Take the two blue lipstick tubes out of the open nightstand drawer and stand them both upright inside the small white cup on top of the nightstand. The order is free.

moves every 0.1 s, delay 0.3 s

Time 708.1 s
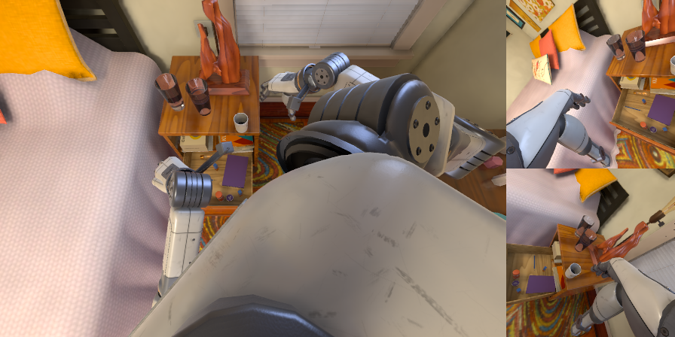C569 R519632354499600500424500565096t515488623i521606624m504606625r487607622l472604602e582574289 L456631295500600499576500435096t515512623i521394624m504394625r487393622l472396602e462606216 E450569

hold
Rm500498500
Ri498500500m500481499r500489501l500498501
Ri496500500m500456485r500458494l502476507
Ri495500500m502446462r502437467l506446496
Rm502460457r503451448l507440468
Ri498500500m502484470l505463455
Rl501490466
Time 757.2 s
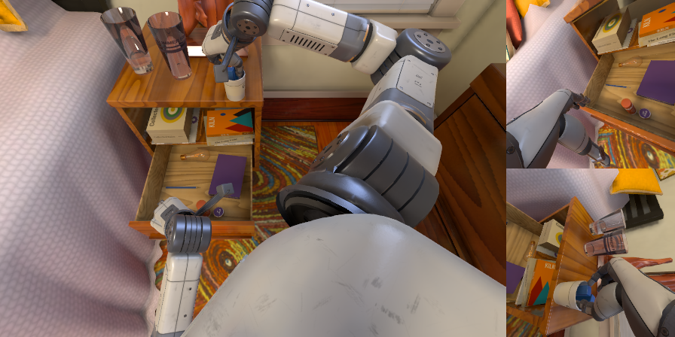C560 R486587371521589540412500547017t515524624i516569626m506543574r490540566l478539559e562557328 L456641290500600499577500436096t515512623i521394624m504394625r487393622l472396602e463616211 E450560

hold
hold
hold
hold
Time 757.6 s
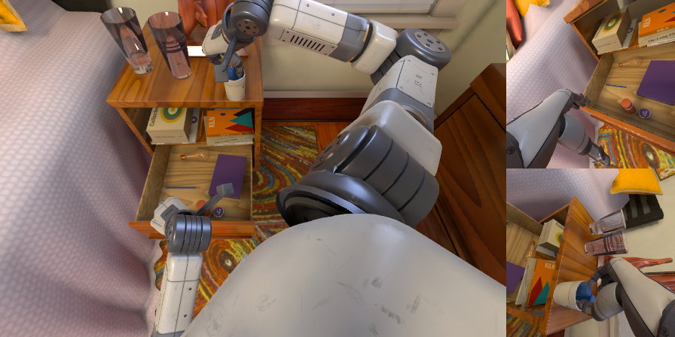C560 R486587371521589540412500547017t515524624i516569626m506543574r490540566l478539559e562557328 L456641290500600499577500436096t515512623i521394624m504394625r487393622l472396602e463616211 E450560

hold
hold
hold
hold
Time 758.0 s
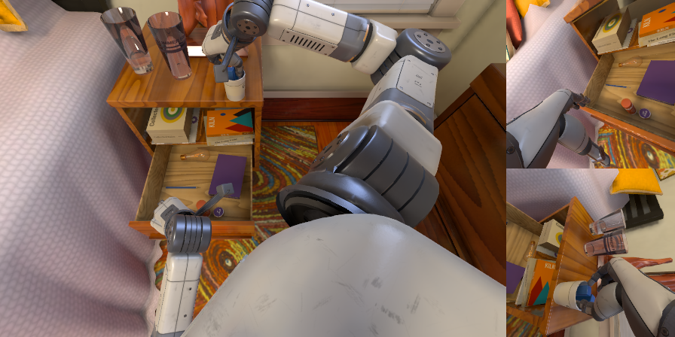C560 R486587371521589540412500547017t515524624i516569626m506543574r490540566l478539559e562557328 L456641290500600499577500436096t515512623i521394624m504394625r487393622l472396602e463616211 E450560

hold
hold
hold
hold
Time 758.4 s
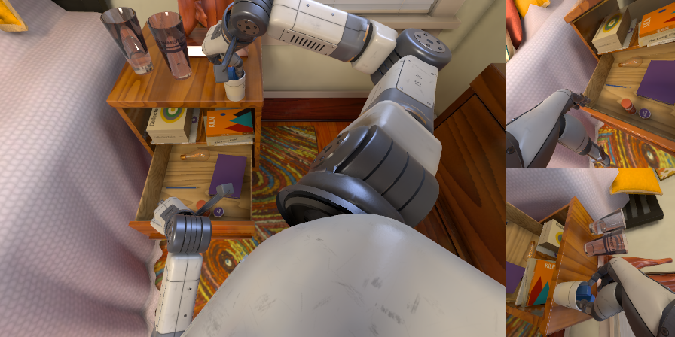C560 R486587371521589540412500547017t515524624i516569626m506543574r490540566l478539559e562557328 L456641290500600499577500436096t515512623i521394624m504394625r487393622l472396602e463616211 E450560

hold
hold
hold
hold
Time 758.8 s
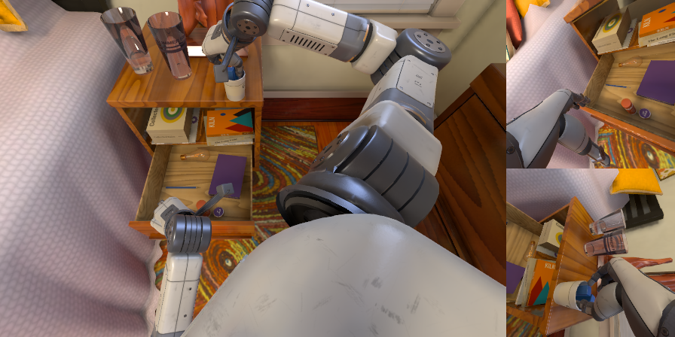C560 R486587371521589540412500547017t515524624i516569626m506543574r490540566l478539559e562557328 L456641290500600499577500436096t515512623i521394624m504394625r487393622l472396602e463616211 E450560

hold
hold
hold
hold
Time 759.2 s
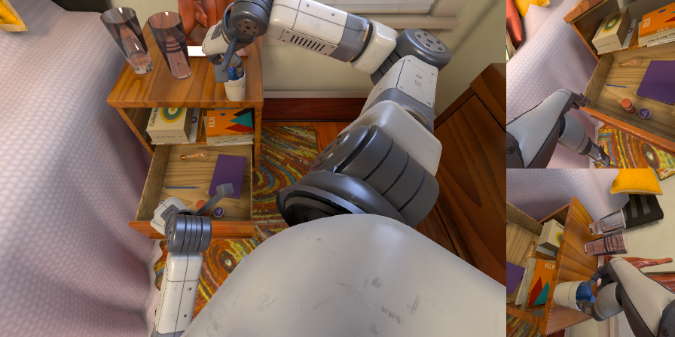C560 R486587371521589540412500547017t515524624i516569626m506543574r490540566l478539559e562557328 L456641290500600499577500436096t515512623i521394624m504394625r487393622l472396602e463616211 E450560

hold
hold
hold
hold
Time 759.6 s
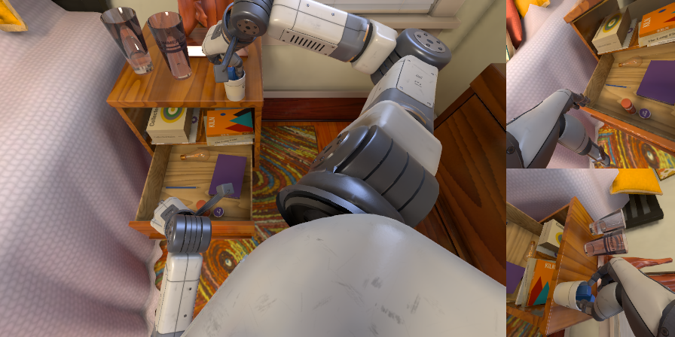C560 R486587371521589540412500547017t515524624i516569626m506543574r490540566l478539559e562557328 L456641290500600499577500436096t515512623i521394624m504394625r487393622l472396602e463616211 E450560

hold
hold
hold
hold
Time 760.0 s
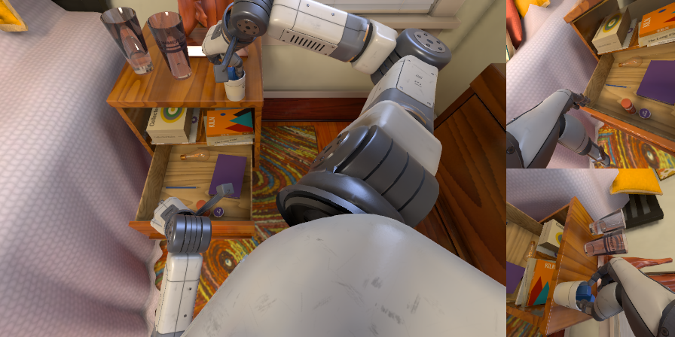C560 R486587371521589540412500547017t515524624i516569626m506543574r490540566l478539559e562557328 L456641290500600499577500436096t515512623i521394624m504394625r487393622l472396602e463616211 E450560

hold
hold
hold
R500501501499499500500
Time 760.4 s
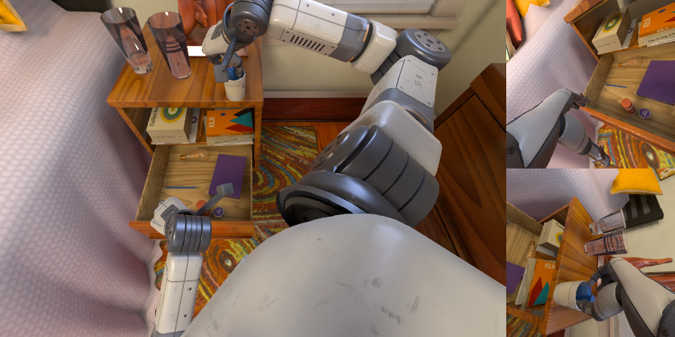C560 R486587371521589540412500547017t515524624i516569626m506543574r490540566l478539559e562557328 L456641290500600499577500436096t515512623i521394624m504394625r487393622l472396602e463616211 E450560

R500502502
R500502503
hold
R500501501
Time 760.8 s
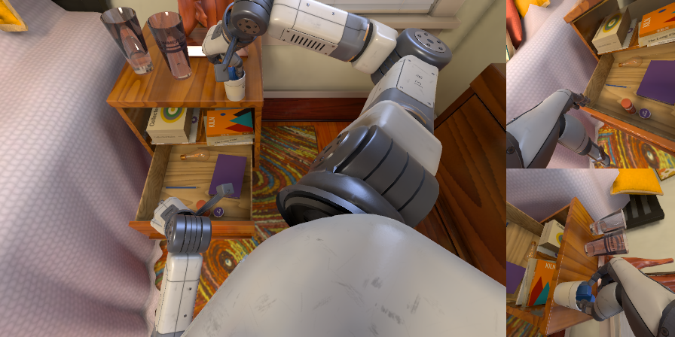C560 R486587371521589540411500546017t515524624i516569626m506543574r490540566l478539559e562557328 L456641290500600499577500436096t515512623i521394624m504394625r487393622l472396602e463616211 E450560

R500500501t500506500i500494500
hold
Rt500505500i500494500
Rt500504500i500494500
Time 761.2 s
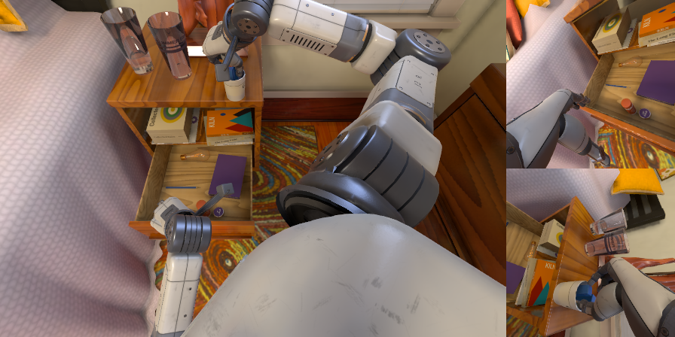C560 R486588372521589540411500546015t515526624i516568626m506543574r490540566l478539559e562557328 L456641290500600499577500436096t515512623i521394624m504394625r487393622l472396602e463616211 E450560

Rt500504500i500494500
Rt500502499i500496499
Rt500507498i501492497m500500499r500500499l501500499
Rt501513496i502487495m500500497r500500497l501500497
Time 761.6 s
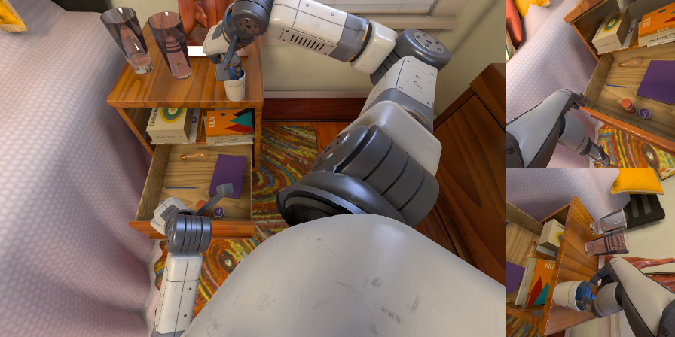C560 R486588372521589540411500546007t515530625i515562626m506543574r490540566l478539559e562557328 L456641290500600499577500436096t515512623i521394624m504394625r487393622l472396602e463616211 E450560

Rt501515495i502486495
R500498500t501515495m500500497r500500497l501500497
R499497500m500500497r500500497
R498498500m500500497r500500497l500500498
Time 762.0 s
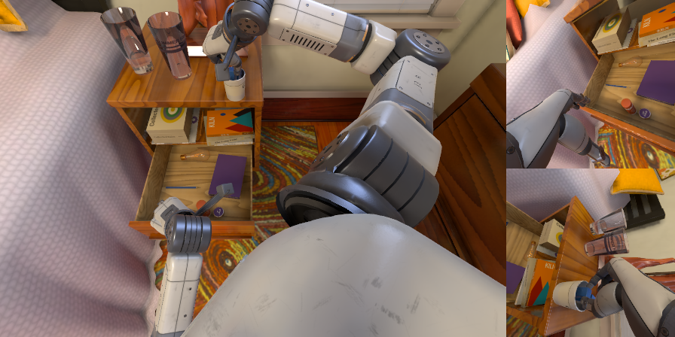C560 R486588372521589540411500546006t516531624i516560625m507543571r490540564l479539557e562557328 L456641290500600499577500436096t515512623i521394624m504394625r487393622l472396602e463616211 E450560

R497499501i502486495m500500497r500500497l500500498
R497501501
R498502500m500500497r500501497l500501498
R500502500
